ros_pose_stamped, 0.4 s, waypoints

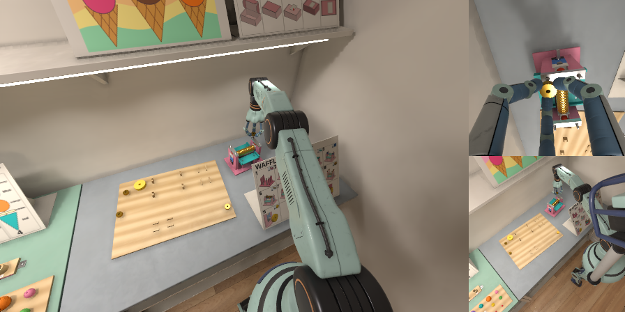R 670 -212 162, 0 0 -100, -84 54 0, 20, tips 0 -16 146, 16 10 146, -16 10 146. Base. Camera 41 178 754, 63 -28 -72, -40 -91 0
pose: {position: {x: 0.6700, y: -0.2122, z: 0.1618}, orientation: {x: 0.480, y: -0.877, z: 0.000, w: 0.001}}
gripper: {position: 0.0198}
thumb: {thumb_x: 0.0000, thumb_y: -0.0155, thumb_z: 0.1460}
index: {index_x: 0.0162, index_y: 0.0099, index_z: 0.1464}
middle: {middle_x: -0.0164, middle_y: 0.0099, middle_z: 0.1464}
base: {forward: 0.0000, left: 0.0000, turn_left: 0.000}

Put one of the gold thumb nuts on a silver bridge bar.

pose: {position: {x: 0.6711, y: -0.2133, z: 0.1574}, orientation: {x: 0.483, y: -0.875, z: 0.001, w: 0.003}}
gripper: {position: 0.0051}
thumb: {thumb_x: 0.0000, thumb_y: -0.0036, thumb_z: 0.1400}
index: {index_x: -0.0018, index_y: -0.0001, index_z: 0.1354}
middle: {middle_x: 0.0016, middle_y: -0.0007, middle_z: 0.1363}
base: {forward: 0.0000, left: -0.0003, turn_left: 0.000}
